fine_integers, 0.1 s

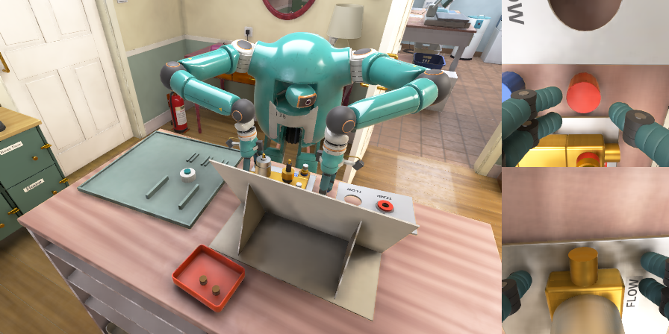R 449 -84 874, 0 17 -99, -99 11 2, 86, tips 0 -52 146, 12 51 146, -12 51 146. L 526 150 915, 0 0 -100, 99 -17 0, 36, tips 0 27 145, 12 -26 146, -12 -26 147. Base. Camera 1174 78 1460, -78 -19 -60, -24 97 1
44896,-8398,87402,-20188,22546,1912,8618,0,-5211,14568,1152,5124,14639,-1151,5109,14646,52599,15034,91507,24027,20200,55,3643,0,2741,14532,1152,-2607,14622,-1152,-2618,14664,0,0,0

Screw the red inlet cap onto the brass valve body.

44790,-8422,86308,-20061,22475,1724,8633,0,-5220,14619,1152,5028,14924,-1152,5065,14636,52692,15071,91307,24028,20200,58,3664,0,2691,14526,1151,-2584,14614,-1152,-2572,14656,5,5,0
